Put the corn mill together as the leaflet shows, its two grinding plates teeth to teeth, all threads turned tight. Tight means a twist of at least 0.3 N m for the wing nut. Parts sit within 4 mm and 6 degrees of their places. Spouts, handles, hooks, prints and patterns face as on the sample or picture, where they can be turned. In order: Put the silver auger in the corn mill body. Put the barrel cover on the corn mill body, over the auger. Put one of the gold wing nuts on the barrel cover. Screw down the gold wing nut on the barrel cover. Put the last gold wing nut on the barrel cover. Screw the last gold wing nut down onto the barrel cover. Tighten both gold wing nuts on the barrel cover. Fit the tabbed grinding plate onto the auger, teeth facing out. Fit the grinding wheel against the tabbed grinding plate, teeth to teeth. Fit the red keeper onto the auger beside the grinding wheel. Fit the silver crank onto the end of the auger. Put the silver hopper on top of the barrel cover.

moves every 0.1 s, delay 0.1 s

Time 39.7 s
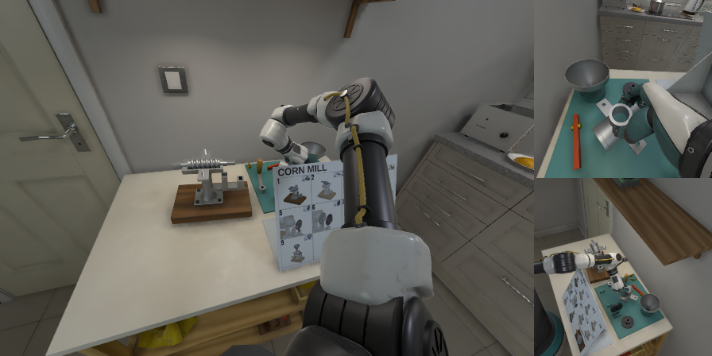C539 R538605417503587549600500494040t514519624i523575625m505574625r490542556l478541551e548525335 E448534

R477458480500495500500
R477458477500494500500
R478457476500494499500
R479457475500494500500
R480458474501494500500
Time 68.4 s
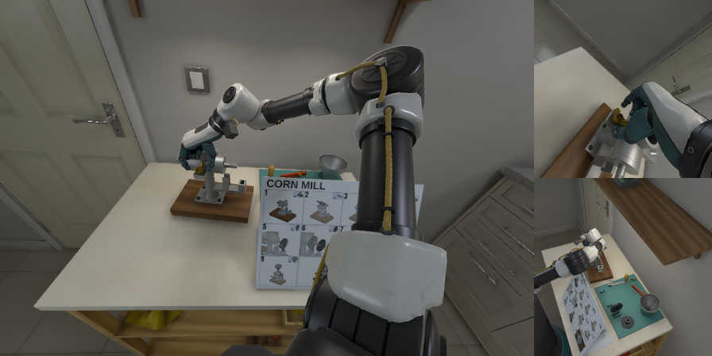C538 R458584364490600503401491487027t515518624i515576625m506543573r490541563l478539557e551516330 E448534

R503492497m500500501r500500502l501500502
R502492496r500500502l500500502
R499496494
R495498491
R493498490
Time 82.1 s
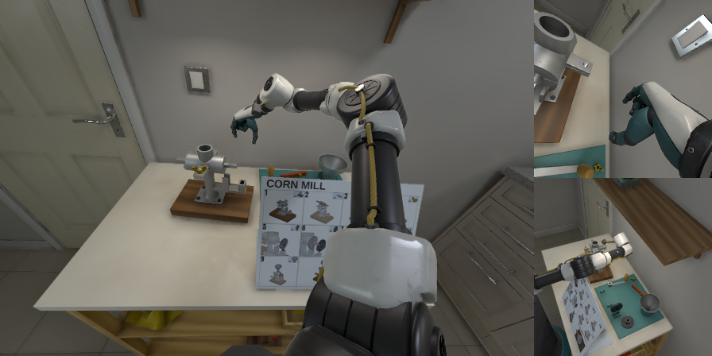C538 R490588418501599512411496545043t515507624i515586625m506543574r490541566l478539559e551529336 E448534

R530535517500509500500
R531537514499509499500
R532537511499509499500
R532538507500508499500
R531535505499507498500
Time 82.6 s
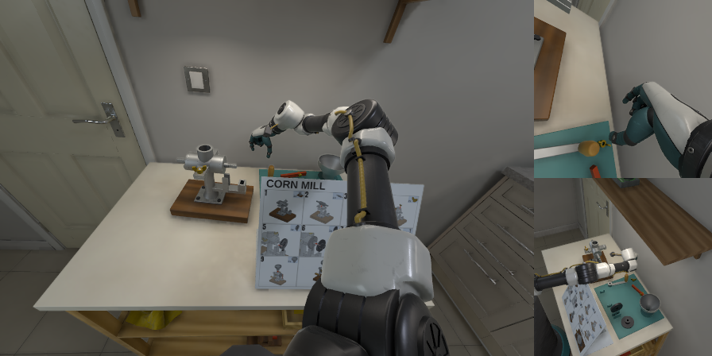C538 R507609427504599510419497559043t515507624i515586625m506543574r490541566l478539559e554540338 E448534

R526528503499506498500
R519520501500505499500
R511511499500503499500
R505503498
R501499497
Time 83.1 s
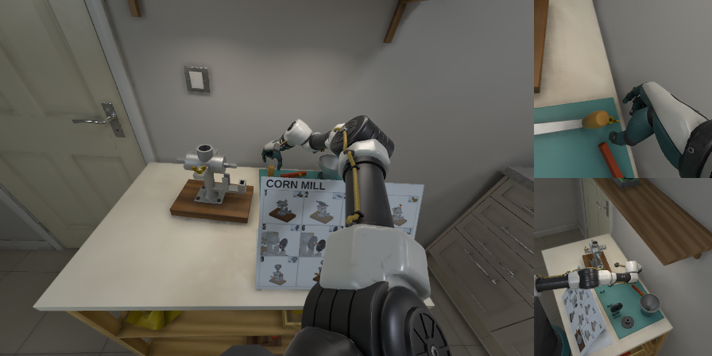C538 R518622429507599508425500566043t515507624i515586625m506543574r490541566l478539559e554545339 E448534

R500498497
hold
hold
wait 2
R500496496
hold
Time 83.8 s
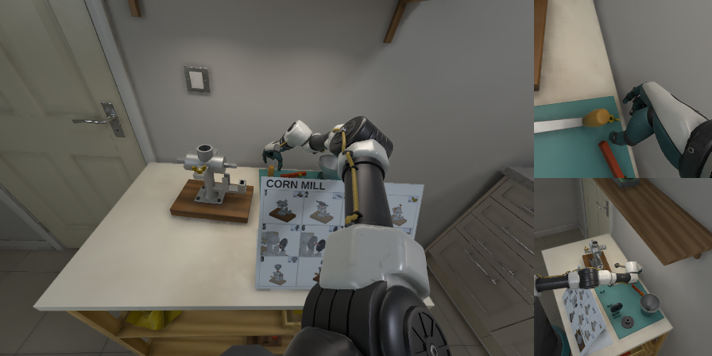C538 R518622429507599508425500566043t515507624i515586625m506543574r490541566l478539559e554545339 E448534

hold
hold
R500501497t500504500i500495500
R501505497
R501510497t500504500i500495500
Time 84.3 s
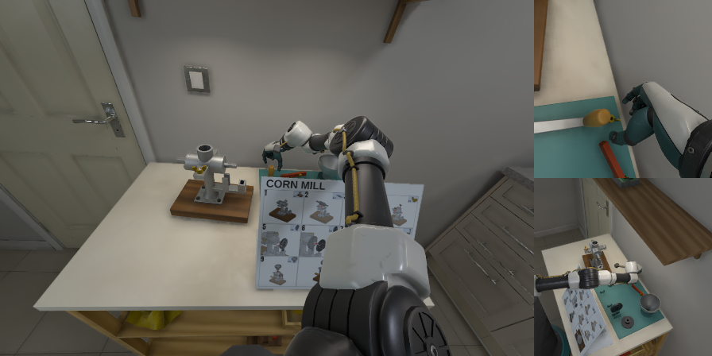C538 R518623429507599508425500566039t515509624i515583625m506543574r490541566l478539559e554545339 E448534

R501513497500499500500t500504500i500495500
R501513498t500504500i500495500
R501511498500500500500i500495500
R500507498t500504500i500495500
R500504497t500504500i500495500
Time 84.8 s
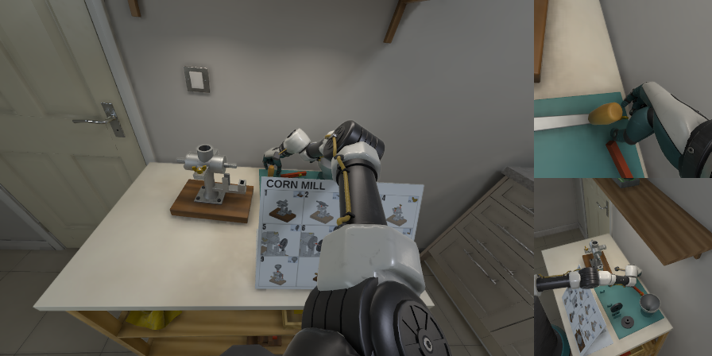C538 R518631429507599508424500565031t515514624i515576625m506543574r490541566l478539559e551548340 E448534

Rt500504500i500495500
Rt500504500i500495500
Rt500504500i500495500
Rt500504500i500495500
Rt500504500i500495500
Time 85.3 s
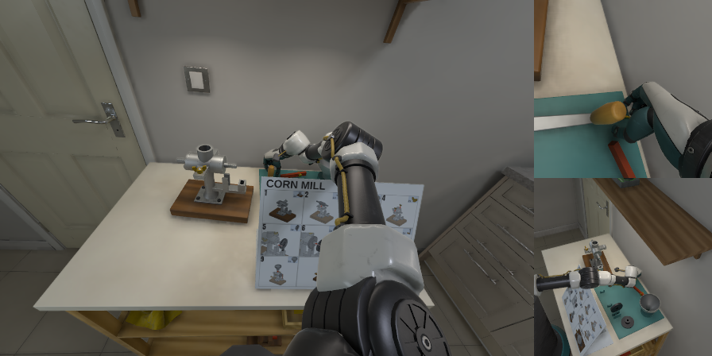C538 R518631429507599508424500565020t515521624i515568625m506543574r490541566l478539559e551548340 E448534

Rt500504500i500495500
Rt500504500i500495500
Rt500505500i500495500
Rt500505500i500495500
Rt500505500i501494500
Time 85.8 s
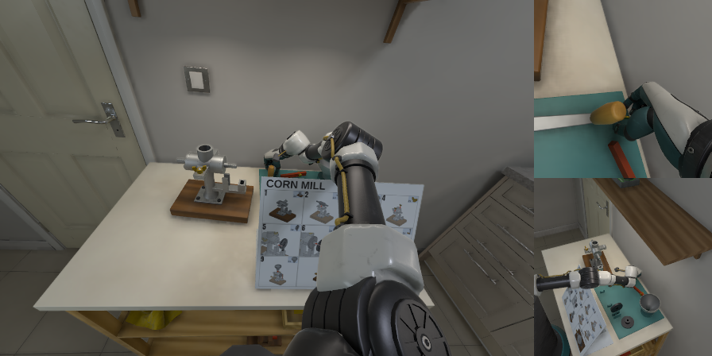C538 R518631429507599508424500565010t515527624i516560626m506543574r490541566l478539559e551548340 E448534

Rt500505500i501494500
Rt500505500i501494500
Rt500503499i500497499
Rt501507498i501493497m500500499r500500499l500500499
Rt501511496i502489495m500500497r500500497l501500497
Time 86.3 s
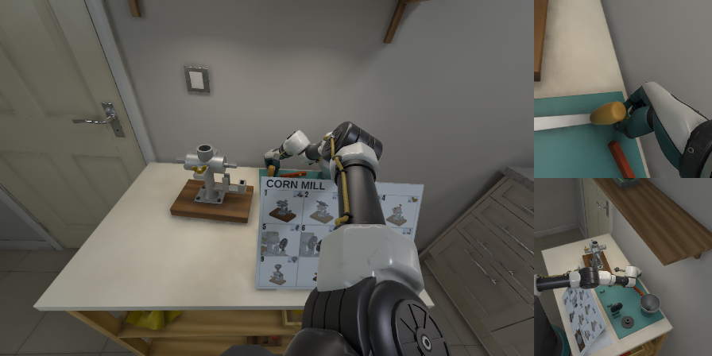C538 R518631429507599508424500565006t515529624i516557626m506543574r490541566l478539559e551548340 E448534

Rt501512497
Rt501512497i502489496m500500497r500500497l501501497
Rm500500497r500500497l501501497
Rm500500497
R501493498t502512497m500500497r500500497l500500498
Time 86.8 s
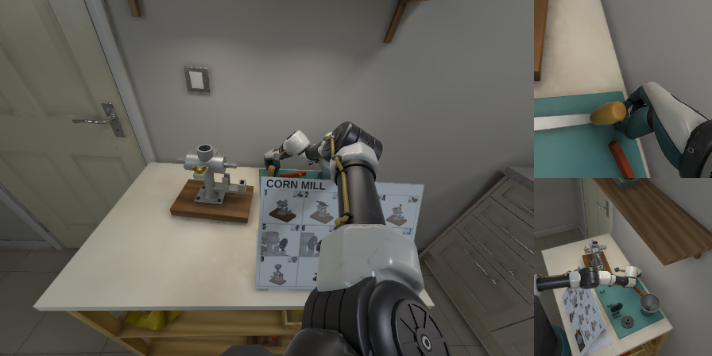C538 R518631429507599508424500565005t515530624i517556625m506544569r490541561l479540555e551548340 E448534

R501489498
R500481497m500500497r500501497l500500498
R499475496
R497469496500499500500
R493466495500498501500m500501497r499501498l500501499
